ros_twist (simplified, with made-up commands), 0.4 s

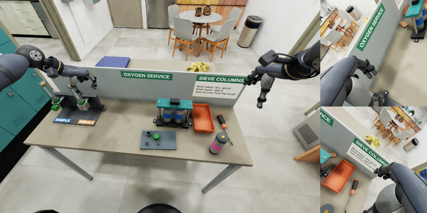R 504 -289 1203, 0 0 -100, 100 0 0, 96, tips 15 -12 123, 21 106 124, 4 106 125, -13 107 122, -28 104 102. L 582 389 1104, 0 0 -100, -78 63 0, 47, tips 16 -15 124, 24 -78 125, 6 -77 125, -10 -40 66, -22 -39 59. Base. Camera 129 7 1515, 67 5 -74, 8 -100 0

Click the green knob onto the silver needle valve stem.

right_twist: {linear: {x: 0.000, y: 0.000, z: 0.000}, angular: {x: 0.00, y: 0.00, z: 0.00}}
right_gripper: {position: 0.096}
right_thumb: {thumb_x: 0.000, thumb_y: 0.000, thumb_z: 0.000}
right_index: {index_x: 0.000, index_y: 0.000, index_z: 0.000}
right_middle: {middle_x: 0.000, middle_y: 0.000, middle_z: 0.000}
right_ring: {ring_x: 0.000, ring_y: 0.000, ring_z: 0.000}
right_little: {little_x: 0.000, little_y: 0.000, little_z: 0.000}
left_twist: {linear: {x: -0.058, y: -0.203, z: -0.093}, angular: {x: 0.00, y: 0.00, z: 0.23}}
left_gripper: {position: 0.047}
left_thumb: {thumb_x: 0.000, thumb_y: 0.000, thumb_z: 0.000}
left_index: {index_x: 0.000, index_y: 0.000, index_z: 0.000}
left_middle: {middle_x: 0.000, middle_y: 0.000, middle_z: 0.000}
left_ring: {ring_x: 0.000, ring_y: 0.000, ring_z: 0.000}
left_little: {little_x: 0.000, little_y: 0.000, little_z: 0.000}
cmd_vel: {linear: {x: 0.000, y: 0.000}, angular: {z: 0.000}}
